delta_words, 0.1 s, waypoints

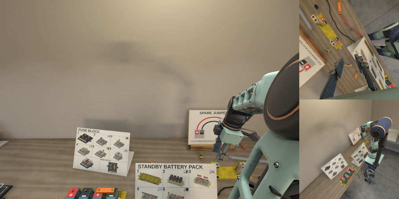R 344 471 333, -1 100 1, -32 0 -95, 44. Base. Camera 797, 0 44 90, 100 0 0

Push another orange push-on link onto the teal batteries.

R right 93 down 33 near 29 tipright 1 B500500500
